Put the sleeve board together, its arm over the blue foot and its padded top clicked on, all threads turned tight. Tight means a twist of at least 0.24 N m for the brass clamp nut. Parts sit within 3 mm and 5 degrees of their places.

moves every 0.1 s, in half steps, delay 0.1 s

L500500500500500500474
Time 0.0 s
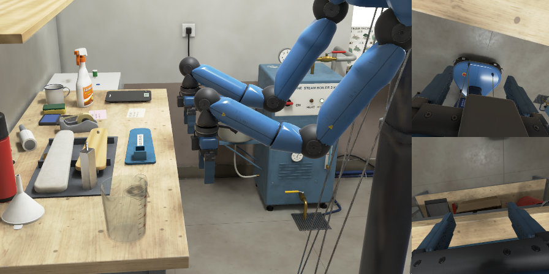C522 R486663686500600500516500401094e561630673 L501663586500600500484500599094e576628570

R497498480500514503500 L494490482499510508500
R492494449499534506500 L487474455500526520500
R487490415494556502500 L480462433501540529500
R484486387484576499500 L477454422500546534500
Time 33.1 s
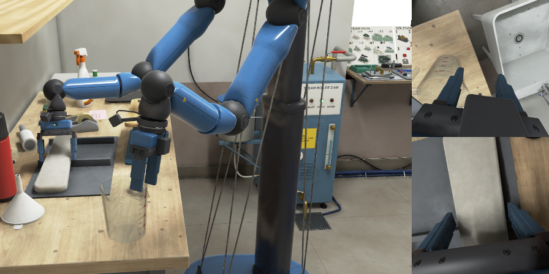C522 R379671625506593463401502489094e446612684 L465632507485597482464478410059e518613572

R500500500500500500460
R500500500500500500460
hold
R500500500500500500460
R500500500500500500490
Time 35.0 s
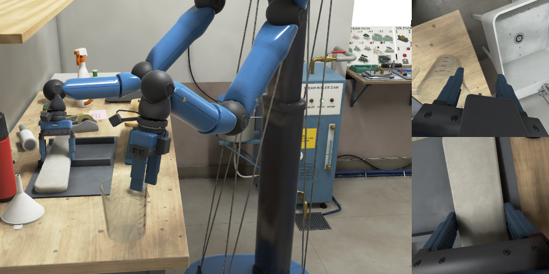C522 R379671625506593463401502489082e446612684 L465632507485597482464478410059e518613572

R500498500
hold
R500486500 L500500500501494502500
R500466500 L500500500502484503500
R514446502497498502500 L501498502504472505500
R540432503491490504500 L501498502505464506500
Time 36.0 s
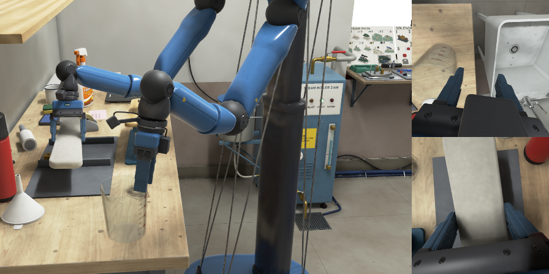C522 R392652626505589454402494479082e456622689 L464632507485597482494481402059e518613572

R589436506480476503500
R576444506481478501500
R560456503484484502500
R540470500488490501500
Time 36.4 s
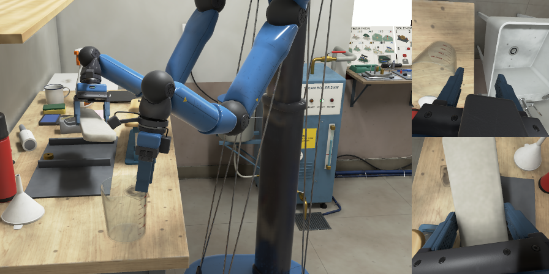C522 R411637627511580441408486464082e466629695 L465632507485597482498482402059e518613572

R523484501494492499500
R510492500
hold
R500498500
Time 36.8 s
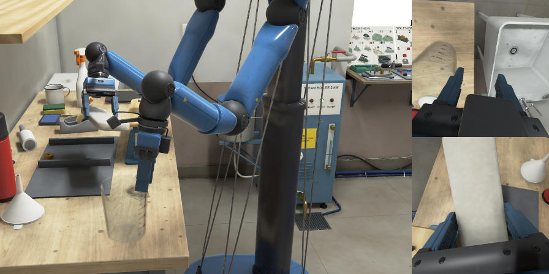C522 R417633627514577438410484459082e468630696 L465632507485597482498482402059e518613572

hold
L501498502 B500500498
B500498490
B500496479
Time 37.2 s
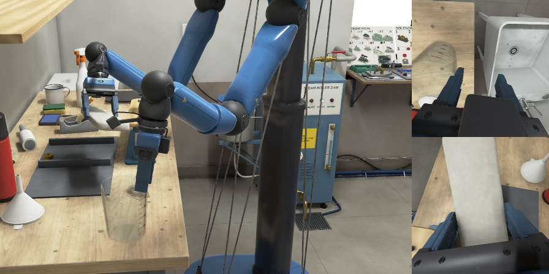C522 R417633627514577438410484459082e468630696 L464632507485597482497482402059e518613572

B501494469
B501492459
B500490449
B500488442
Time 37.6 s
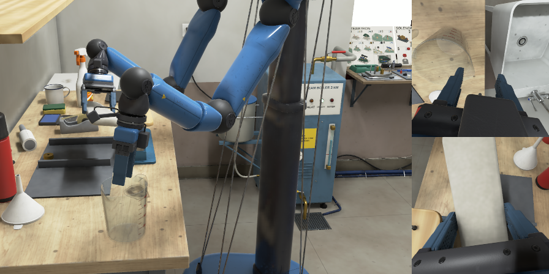C522 R410633645507577437406484470082e469630710 L444632520483597484486482403059e502613580

B500487435
B500486430
B500486426
B500485423
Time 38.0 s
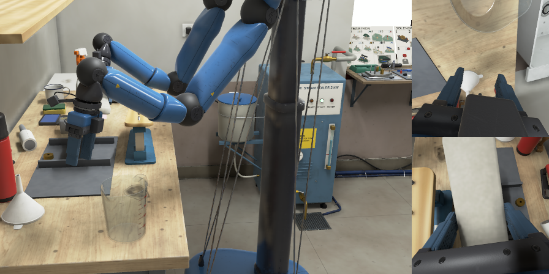C522 R403633679494577437402484490082e475630731 L410632550480597488467482407059e479613598

B500485423
B500485424
B500486427
B500486430
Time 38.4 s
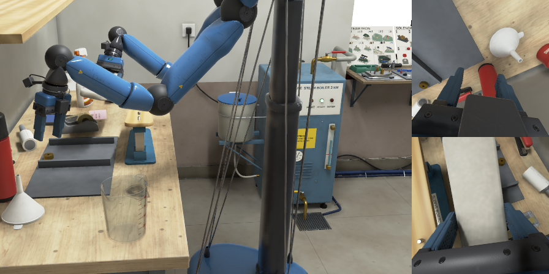C522 R403633715481577439402484510082e483630748 L384632587478597492448482416059e463613616

B500487436
B500489443
B500491452
B500493460
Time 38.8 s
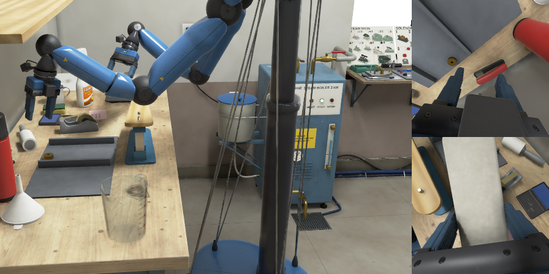C522 R411633748469577444406484530082e495630765 L366632627477597496433481428059e450613639

B500494470
B501496481
hold
hold
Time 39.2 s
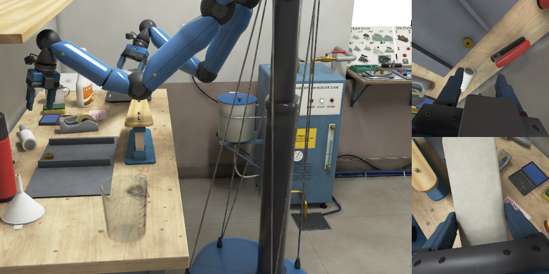C522 R417633763464577448409484539082e502630772 L361632647477597499426481435059e445613651

hold
hold
hold
hold
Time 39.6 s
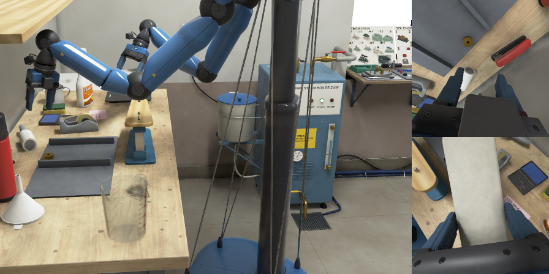C522 R417633763464577448409484539082e502630772 L360632646477597499426482435059e445613651

hold
hold
hold
hold
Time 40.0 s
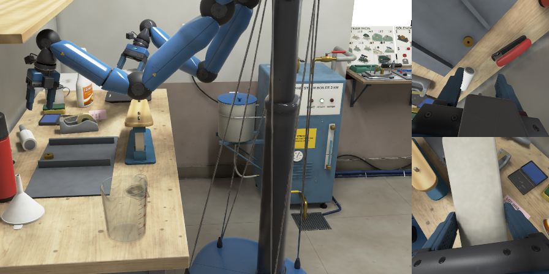C522 R417633763464577448409484539082e502630772 L360632647477597499426481435059e445613651

L503518500500500497500
L505540504500500493500
L505566506501500487500
L505584506501500484500
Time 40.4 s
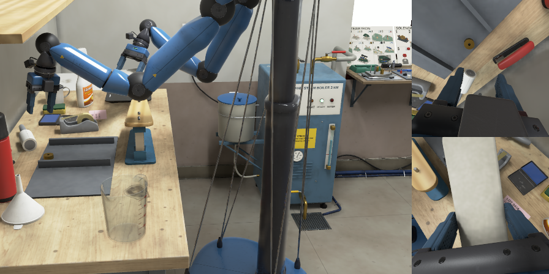C522 R417633763464577448409484539082e502630772 L361637647479598499426484435059e445613652

L506596505501500484500
L508600507500500483500
L508588507501500484500
L505568504502500489500
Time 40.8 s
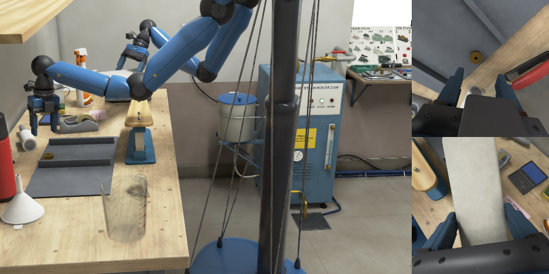C522 R417633763464577448409484539082e502630772 L362658648493600499424494435059e445613652

L504546502501500492500
L504528502501500494500
L501512502
hold
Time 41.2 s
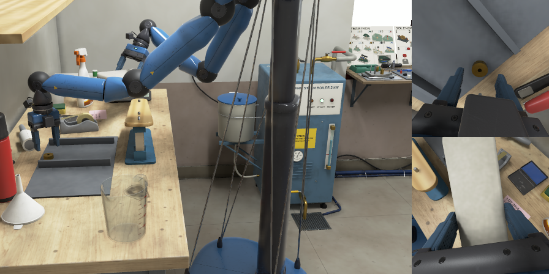C522 R417633763464577448409484539082e502630772 L363669649500600500424500435059e443611652

hold
L503510500
L501524502498500501500
L500528500
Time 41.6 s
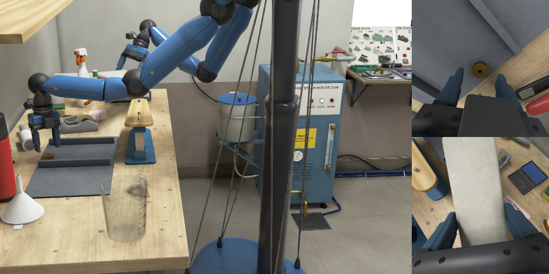C522 R417633763464577448409484539082e502630772 L363671649500600500424500435059e443611653

L500526500
L500524500
L500522500
hold
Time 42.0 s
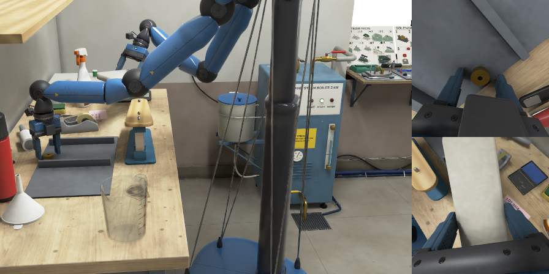C522 R417633763464577448409484539082e502630772 L363677649500600500424499435059e443610653

L500502500
hold
L503500500500500500460
L502500499500500500460
L502500499500500500460
